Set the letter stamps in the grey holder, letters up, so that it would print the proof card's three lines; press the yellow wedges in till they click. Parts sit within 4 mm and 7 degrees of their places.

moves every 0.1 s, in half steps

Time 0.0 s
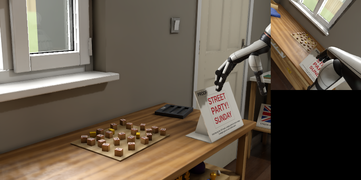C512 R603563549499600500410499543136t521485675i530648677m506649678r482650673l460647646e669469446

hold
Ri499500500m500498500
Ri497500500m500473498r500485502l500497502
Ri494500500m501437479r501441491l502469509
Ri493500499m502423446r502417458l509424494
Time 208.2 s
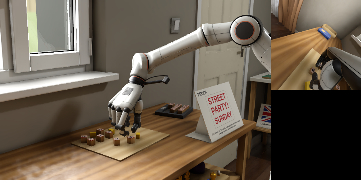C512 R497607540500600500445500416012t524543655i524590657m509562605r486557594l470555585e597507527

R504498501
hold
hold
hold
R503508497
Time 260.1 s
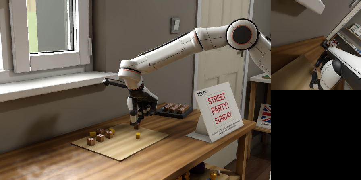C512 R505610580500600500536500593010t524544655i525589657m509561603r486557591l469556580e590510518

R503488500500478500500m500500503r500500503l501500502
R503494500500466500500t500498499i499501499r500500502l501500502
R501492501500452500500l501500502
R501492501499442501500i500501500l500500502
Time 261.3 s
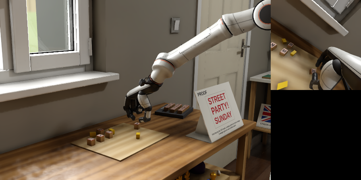C512 R505607581501600500429500570013t524542654i525591657m509562605r486557594l470555585e612494519

R501496501499466501500
R501496501499468501500
R500494503499468501500
R500494503499468501500
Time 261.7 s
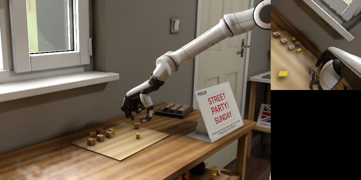C512 R505606581501600501413500550013t524542654i525591657m509562605r486557594l470555585e614494521

R501496501499468501500
R501498499497466503500
R500496500496464502500
R499496501497462500500
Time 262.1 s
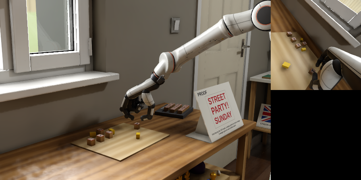C512 R505606581501600501403500525013t524542654i525591657m509562605r486557594l470555585e614495524

R499496501499456501500
R499496499499448501500
R500494500497444500500
R500494500494442500500
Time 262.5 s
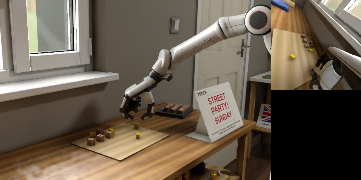C512 R504605582500600502401501486013t524542654i525591657m509562605r486557594l470555585e611499530

R499496501494440500500
R497496500497438500500
R499498501497440500500
R499500501496438499500
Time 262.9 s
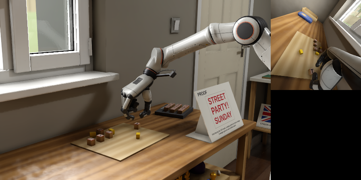C512 R504604582499600502418500443013t524542654i525591657m509562605r486557594l470555585e604508539

R499502501496438499500
R500504500497438497500
R500504500497442497500
R500504497497452497500
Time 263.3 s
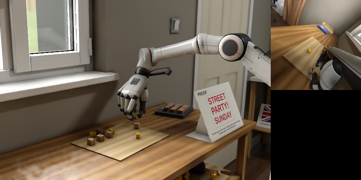C512 R503605582499600501451500413013t524542654i525591657m509562605r486557594l470555585e595523547

R500504497497464497500
R501506496498478496500
R503508497500490497500
R501504499499496499500
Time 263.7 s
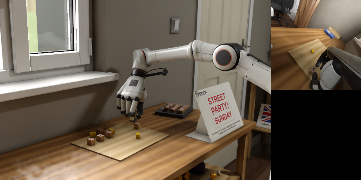C512 R503607582499600501465500406013t524542654i525591657m509562605r486557594l470555585e590533549

R501500499
hold
hold
hold
R504508496500502500500
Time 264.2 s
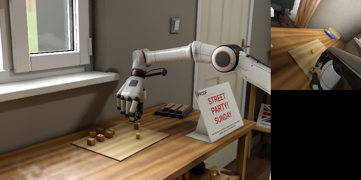C512 R503607582500600500465500406013t524542654i525591657m509562605r486557594l470555585e589534549

R507518490
R505518491500502500500
R501512496
R500504500
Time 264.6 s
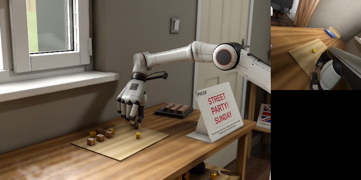C512 R504611580500600500463500407013t524542654i525591657m509562605r486557594l470555585e590532549

hold
hold
Rt500503501i500497500
Rt500505501i500495500
